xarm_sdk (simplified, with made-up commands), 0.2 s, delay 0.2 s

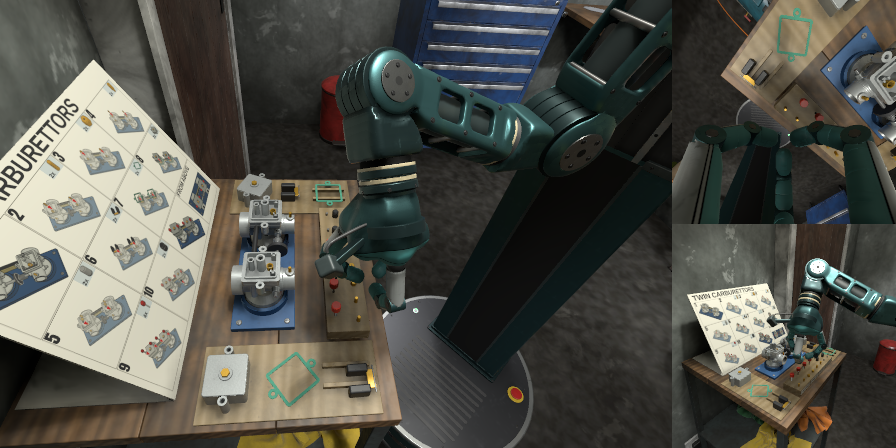R 411 -109 126, 0 -1 -100, -43 -90 1, 16, tips 0 -17 136, 14 8 137, -14 8 136. Base. Camera 656 40 520, -52 -46 -72, -72 69 8
arm.set_servo_cartesian([410.7, -108.6, 125.8, 179.6, 0.1, -25.7])
arm.set_gripper_position(94)
arm.move_thumb(0.0, -16.6, 136.4)
arm.move_index(14.3, 8.3, 136.5)
arm.move_middle(-14.1, 8.1, 136.3)
base.move(0.0, 0.0, 0.0)

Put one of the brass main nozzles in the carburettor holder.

arm.set_servo_cartesian([413.3, -108.1, 94.8, 179.7, -0.1, -55.7])
arm.move_index(14.0, 8.1, 137.3)
arm.move_middle(-14.8, 8.0, 136.3)
base.move(-0.1, 0.0, 0.0)
